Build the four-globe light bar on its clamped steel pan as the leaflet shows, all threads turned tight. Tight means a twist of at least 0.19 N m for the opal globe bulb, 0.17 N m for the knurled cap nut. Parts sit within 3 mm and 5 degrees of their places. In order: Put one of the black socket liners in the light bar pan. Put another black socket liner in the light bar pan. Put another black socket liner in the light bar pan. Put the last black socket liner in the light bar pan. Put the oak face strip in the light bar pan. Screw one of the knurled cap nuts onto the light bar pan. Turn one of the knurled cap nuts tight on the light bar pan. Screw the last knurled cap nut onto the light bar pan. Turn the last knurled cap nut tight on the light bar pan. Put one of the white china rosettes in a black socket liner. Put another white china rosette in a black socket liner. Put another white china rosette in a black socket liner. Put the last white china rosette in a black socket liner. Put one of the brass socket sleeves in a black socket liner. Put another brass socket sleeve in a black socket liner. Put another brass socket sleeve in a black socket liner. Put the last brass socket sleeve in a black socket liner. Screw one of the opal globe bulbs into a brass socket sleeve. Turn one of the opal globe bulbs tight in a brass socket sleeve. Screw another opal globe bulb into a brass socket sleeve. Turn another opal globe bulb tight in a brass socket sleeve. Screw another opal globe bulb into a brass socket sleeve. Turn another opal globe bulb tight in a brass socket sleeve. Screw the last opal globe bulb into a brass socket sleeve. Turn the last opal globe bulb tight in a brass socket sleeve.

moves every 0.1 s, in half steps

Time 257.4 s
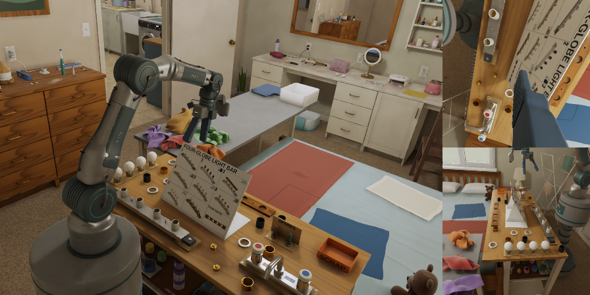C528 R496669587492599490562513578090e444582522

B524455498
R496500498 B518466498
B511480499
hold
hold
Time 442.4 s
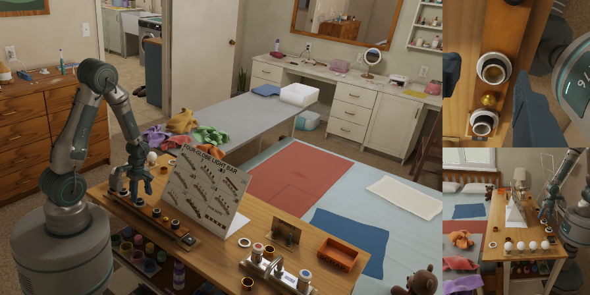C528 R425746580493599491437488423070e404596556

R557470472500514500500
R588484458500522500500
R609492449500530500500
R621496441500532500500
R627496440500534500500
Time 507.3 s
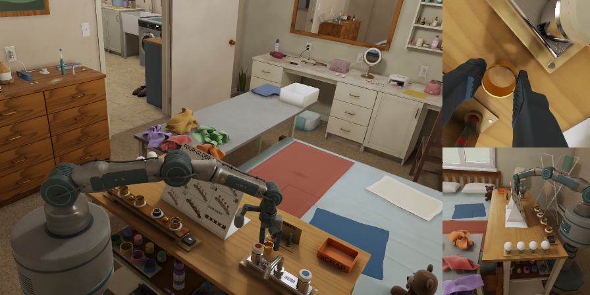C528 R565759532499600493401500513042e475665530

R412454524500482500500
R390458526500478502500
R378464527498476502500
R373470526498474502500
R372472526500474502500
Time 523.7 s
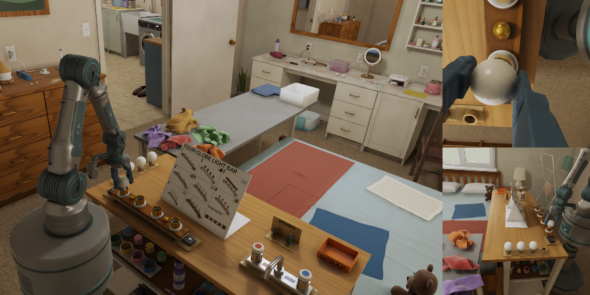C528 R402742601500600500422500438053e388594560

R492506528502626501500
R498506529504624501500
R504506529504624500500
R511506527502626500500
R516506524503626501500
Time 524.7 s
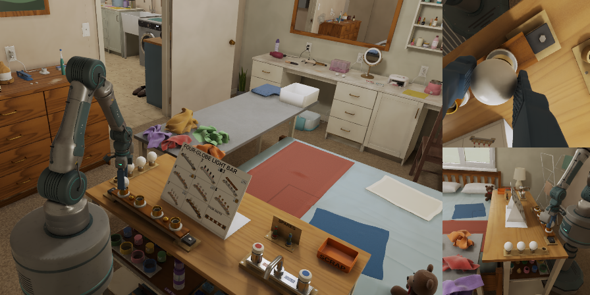C528 R406743612499600499494501600053e391597566

R530506491502624498500
R527506484501626498500
R523506479502626499500
R518506475502626499500
R512506471500624497500
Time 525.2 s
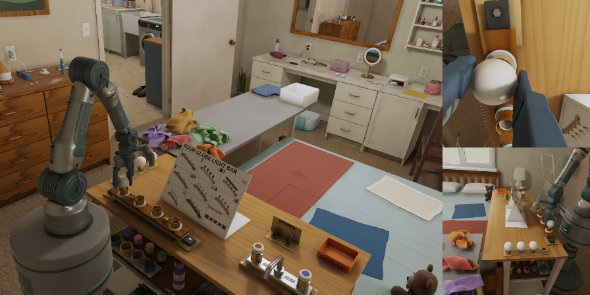C528 R413743608499600501591501542053e394597564

R506506472498610499500
R501506476498590500500
R501506484498554498500
hold
hold
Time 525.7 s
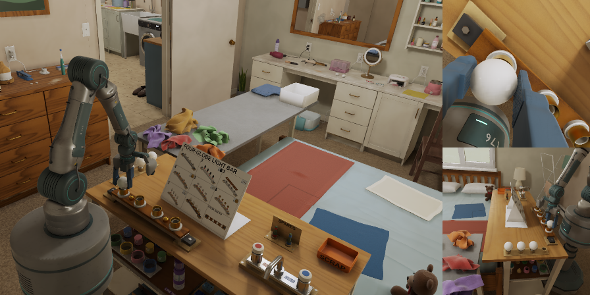C528 R413743604500600501598500480054e394596562

hold
R500506498500502498512
hold
hold
R500504498
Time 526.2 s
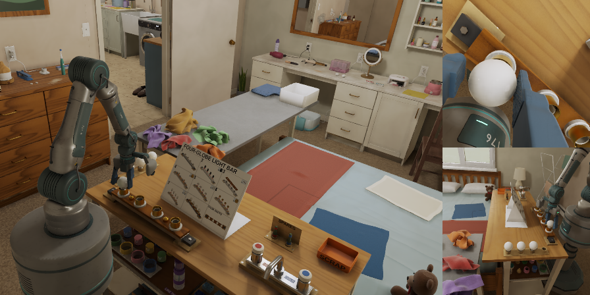C528 R414743604500600500598500479066e394596562

hold
hold
R500500502500480500500
R506500509500448500500
R505498519500416500500
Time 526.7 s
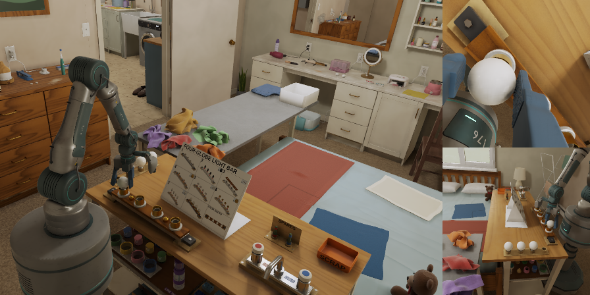C528 R414743605500600500600500502066e394596562

R497500526500394500500
R487500527500380500500
R481502526500376500500
R476502521500376500500
R472502515500376500500
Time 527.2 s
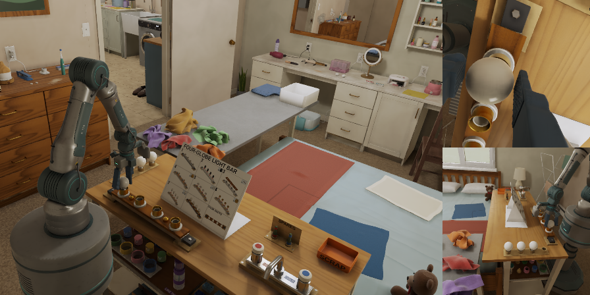C528 R411743612500600499548500587066e393598566

R469500507502376499500
R468500500502376499500
R466500494500376500500
R468502489500376502500
R472502482499376502500
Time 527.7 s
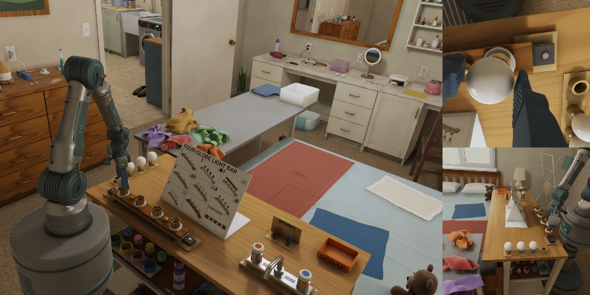C528 R402743611500600500445500583066e389597566

R476502476500376500500
R482500472500376500500
R487502467500376500500
R496502467500376500500
R503502467500376500500
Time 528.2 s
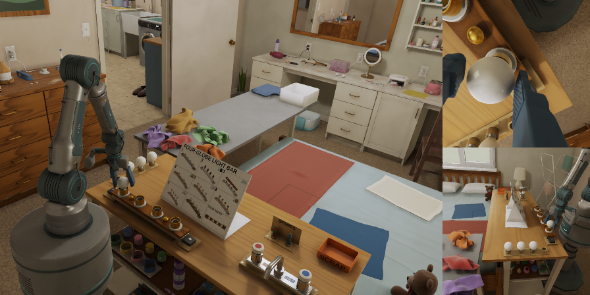C528 R399743604500600501401500489066e387595562

R508502466498376500500
R515502469498376500500
R522502472499374497500
R526500479501374498500
R530500486499376498500
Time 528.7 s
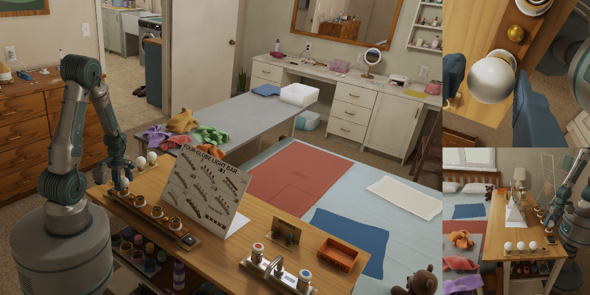C528 R404743598500600501464501407066e389594559

R531502491499376498500
R532502497499376498500
R530502505500376498500
R526500513500384498500
R518502518501396498500
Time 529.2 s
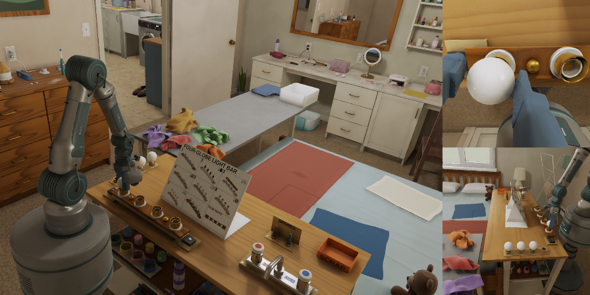C528 R412743599500600500563501422066e393595559

R510502514499426497485
R503502506499464499500
R500500500500490500500
hold
hold
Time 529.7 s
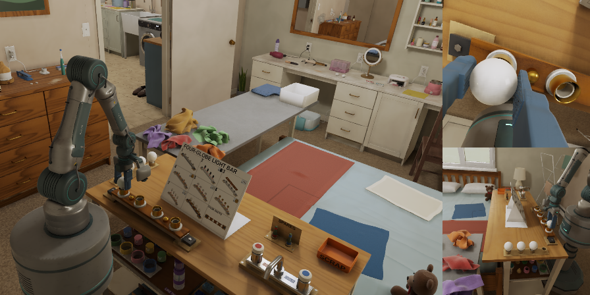C528 R412743601500600500580500440054e393595561

hold
R498500494500520500495
R490500490500552500500
R484502487500586500500
R477502486501608501500
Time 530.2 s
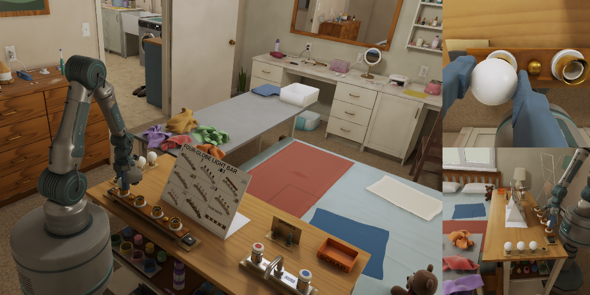C528 R410743599501600500549500413054e392595560

R473502490502620501500
R471502496501624503500
R471502502502626502500
R472502508502626502500
R475502514503626503500
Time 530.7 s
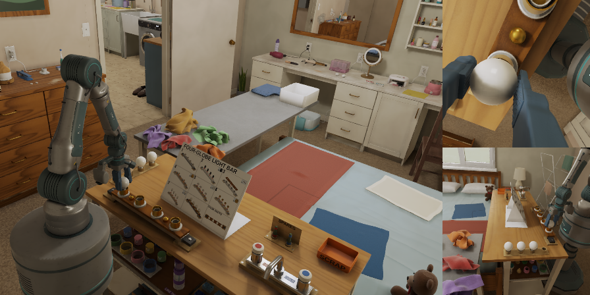C528 R404743599501600499456500410054e389594560

R478502520504624503500
R483502524504624502500
R489502527502624501500
R495502529502626501500
R501502529502626500500
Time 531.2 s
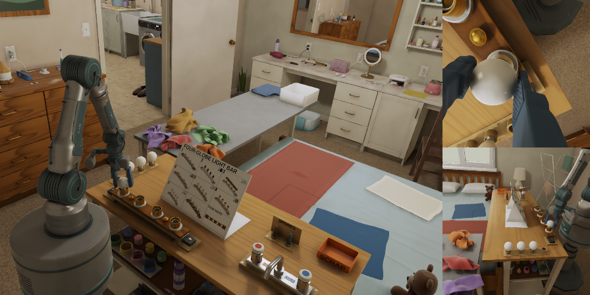C528 R400744605500600499400500509054e388596563

R507502528504624500500
R513502526504624499500
R519502522502624499500
R523502518502624499500
R528502511503624500500
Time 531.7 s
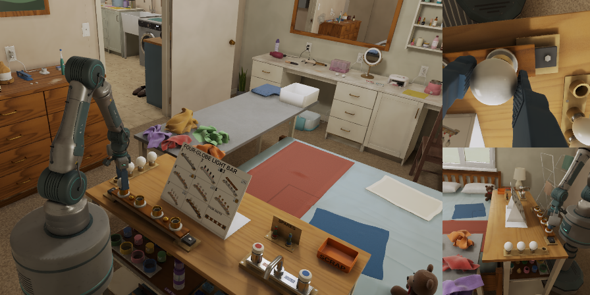C528 R404744611500600499462501592054e389597566

R529502505503624499500
R530502498501624498500
R528502494500624498500
R526502486502624498500
R523502482502624499500
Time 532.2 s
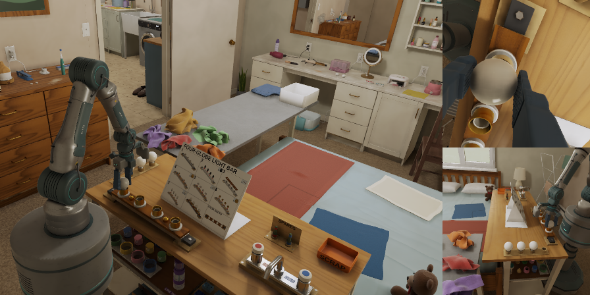C528 R411744610499600500565500576054e393598566

R519502478500624500500
R515502473499624499500
R508502472498616499500
R503502473498602499500
R500502482498574500500
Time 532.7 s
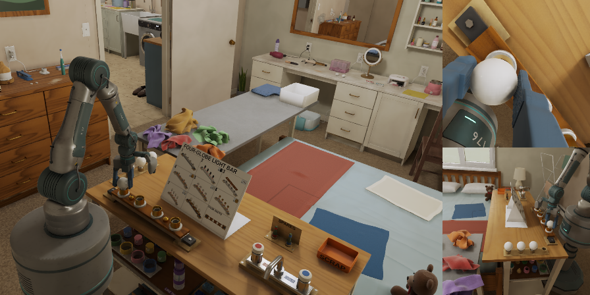C528 R413744604500600501599500488054e394597563

R500500490498536500500
hold
hold
R500500498500500500512
hold
hold
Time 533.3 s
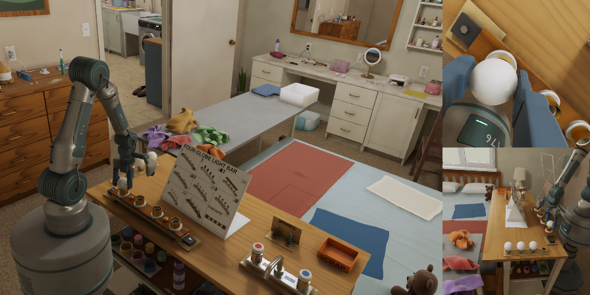C528 R413744604500600500598500479055e394596562

hold
R500502500500496500500
R503502505500474500500
R506502511500448500500
R503502520500414500500
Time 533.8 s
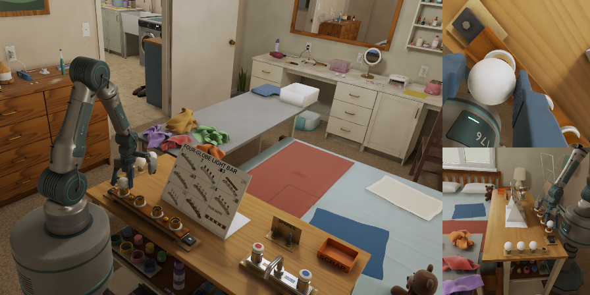C528 R414744605500600500600500490066e395597563

R497502526500390498500
R486500526500378498500
R481500525500376500500
R474502519500376500500
R472502514501376501500
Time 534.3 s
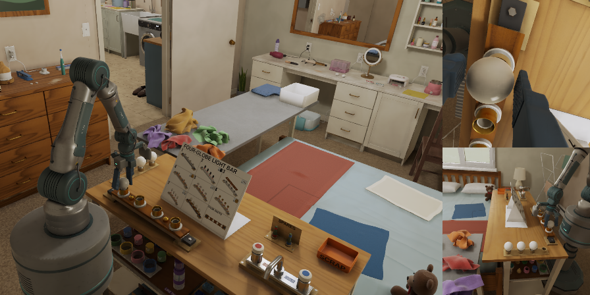C528 R411744611500600499555500584066e393598567

R469500508501376502500
R468500501500376500500
R467502495500376500500
R469502488502376500500
R473502479502376501500
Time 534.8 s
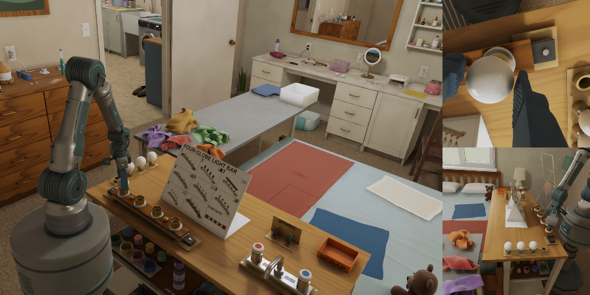C528 R403744612501600500451500587066e389597567

R476500473500376500500
R481500470500376500500
R488502469498376501500
R496502465498376501500
R504502467500376500500
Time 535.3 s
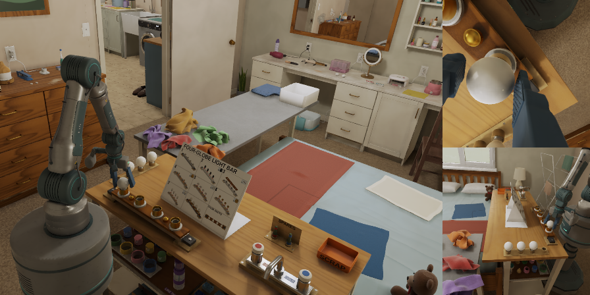C528 R399744605500600500400500497066e387595563

R509500466500376498500
R516502471499376498500
R522502475498376499500
R526502480498380499500
R524500489500398500500
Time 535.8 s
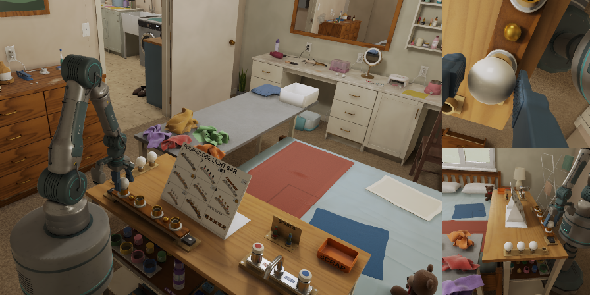C528 R404744598500600500455500411066e389594560

R518500496499424498485
R511502501499458498500
hold
R500502498500498500500
R498502498500504500495
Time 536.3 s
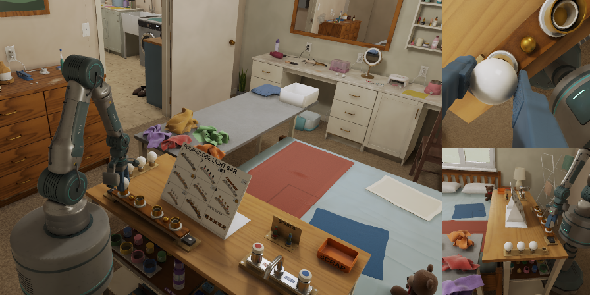C528 R406744598500600500490500401054e391594560

R494502499500526500500
R488502501500552500500
R481502507500582500500
R478504510501602502500
R479504516501612502500
